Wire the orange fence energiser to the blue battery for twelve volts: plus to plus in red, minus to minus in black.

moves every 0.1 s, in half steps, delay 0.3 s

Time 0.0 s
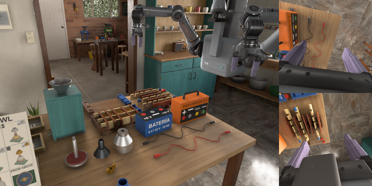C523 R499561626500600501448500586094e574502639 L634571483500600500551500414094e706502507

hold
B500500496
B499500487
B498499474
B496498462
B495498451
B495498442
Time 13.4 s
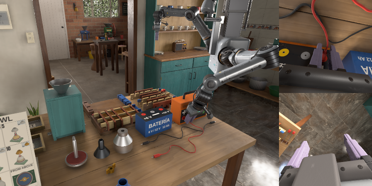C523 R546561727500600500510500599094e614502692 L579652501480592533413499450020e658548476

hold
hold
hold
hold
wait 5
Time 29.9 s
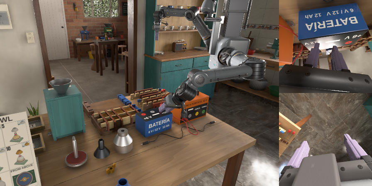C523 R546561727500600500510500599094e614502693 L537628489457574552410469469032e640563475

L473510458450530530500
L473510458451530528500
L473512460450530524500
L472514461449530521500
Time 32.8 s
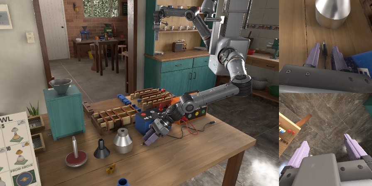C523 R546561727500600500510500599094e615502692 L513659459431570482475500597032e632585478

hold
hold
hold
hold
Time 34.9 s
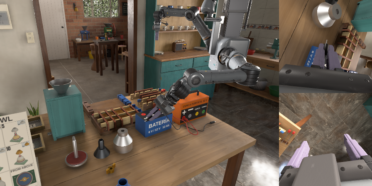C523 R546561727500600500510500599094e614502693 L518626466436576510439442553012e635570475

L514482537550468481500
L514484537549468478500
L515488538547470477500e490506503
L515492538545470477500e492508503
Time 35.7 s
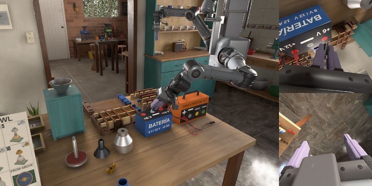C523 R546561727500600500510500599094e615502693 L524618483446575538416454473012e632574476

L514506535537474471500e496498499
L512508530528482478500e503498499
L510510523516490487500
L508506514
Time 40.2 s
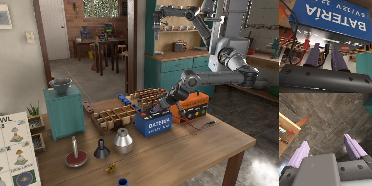C523 R546561727500600500510500599094e614502693 L532629495457572554421499439032e634572476

L585498507471548502500
L584502509474550501500e516446515
L586506511477550500500
L584508515479552498500
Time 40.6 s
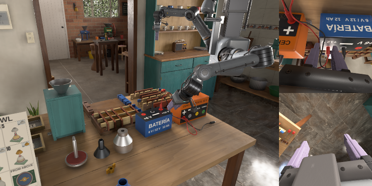C523 R546561727500600500510500599094e614502693 L552626494469581551408489462032e647549476

L585510520482552497500
L583512523484552498500
L583514523484554496500
L583516523487554495500
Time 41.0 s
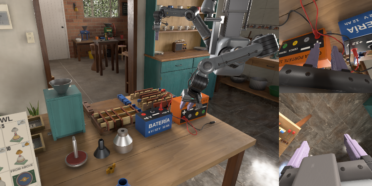C523 R546561727500600500510500599094e614502692 L571627496488589544401486503032e650536480

L579520524490554494500
L578524526492554493500
L575524527495554492500
L574526526497556490500
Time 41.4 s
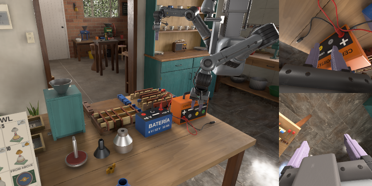C523 R546561727500600500510500599094e614502692 L590630502507594535410490543032e652525485

L572530525500554489500
L571538527500546489500
L568542528501536492500e472508500
L551536524502520494500e482510497
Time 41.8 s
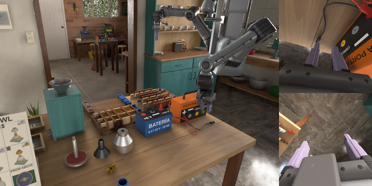C523 R546561727500600500510499599094e614502692 L608637508528593523440498580032e646520489

L531526514
L515514506500502500500
hold
hold
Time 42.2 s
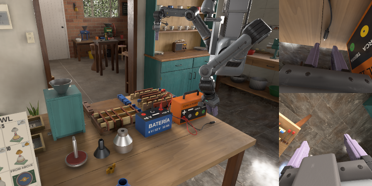C523 R546561727500600501510499599094e614502693 L619644513535592518455500589032e642521489

hold
L498522499500504500500
L498546499498508499500
L498558499498508499500
L500558500
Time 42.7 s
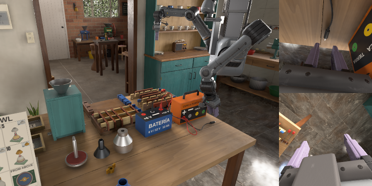C523 R546561727500600500510500599094e615502693 L620646513535592518456500590032e641523487

L500544500
L500524500500500500500
L499510497
hold
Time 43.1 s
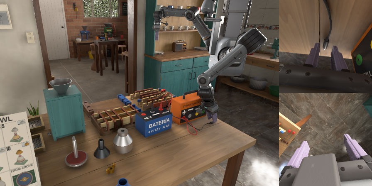C523 R546561727500600500510499599094e614502693 L620657513537592516460500591032e636533483

L500500500
L500500500500500500468
hold
hold
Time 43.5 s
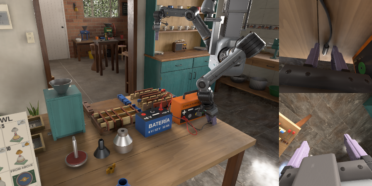C523 R546561727500600500510500599094e614502693 L620660513537592516460500591032e635536482

hold
hold
hold
hold
hold
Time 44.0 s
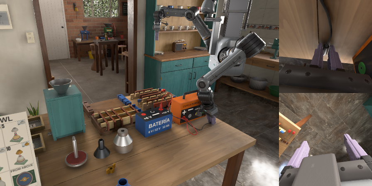C523 R546561727500600500510500599094e615502693 L620660513537592516460500591013e635536482

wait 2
L500486500
L501468498
L499442491497492501500
L496424488497480503500
L494430489494464504500
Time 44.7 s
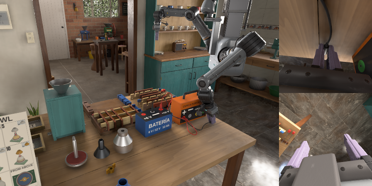C523 R546561727500600500510500599094e615502693 L620658513537592516460500591013e635535483

L491444490492450503500
L488456491492442503500
L485466490494442504500
L484472492494442504500
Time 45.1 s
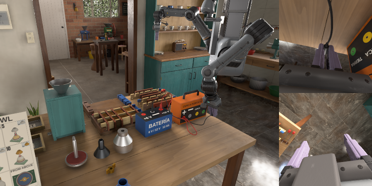C523 R546561727500600500510500599094e615502693 L619642510529594520438503578013e648519490

L483476494497440503500
L483482494499440502500e542496508
L481486495502442501500
L478488496502442501500
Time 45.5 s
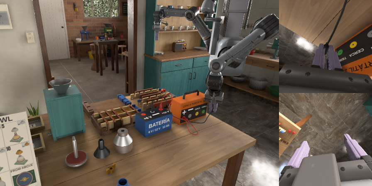C523 R546561727500600500510500599094e615502693 L615636508516595526409504542013e660516492

L478492496504442500500
L479496498507442498500
L478496500507442498500
L478498502510444497500
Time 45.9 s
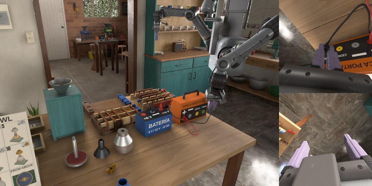C523 R546561727500600500510500599094e614502692 L611633508504595532400503504013e666516493

L477498504510450497500
L479500505507464498500
L483500506505478498500
L490500505503490499500
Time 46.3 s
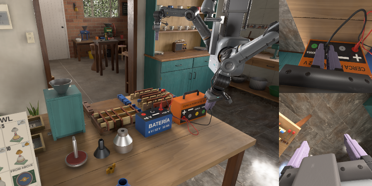C523 R546561727500600500510500599094e614502693 L607633508491592537408506462013e674520491

hold
L500500500
hold
L498502499
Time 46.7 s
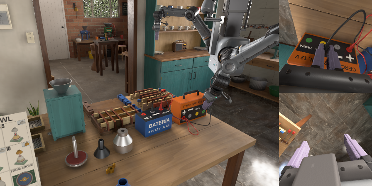C523 R546561727500600500510500599094e614502692 L603632509486591538414508449013e676523490

L489518496
L476538491
L460558487
L451568488
L456560496
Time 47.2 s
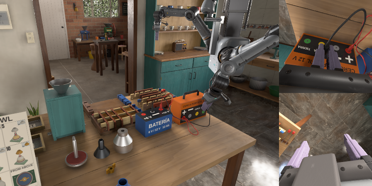C523 R546561727500600500510500599094e614502692 L601637508487591538414509450013e672526487

L464542505
L472524511
L480512514
L488504515
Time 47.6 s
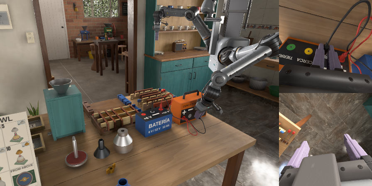C523 R546561727500600500510499599094e614502692 L592648507487591538414509450013e662535481

L492502516
L490500520502502501500
L486500527503502503500
L480500535507502505500
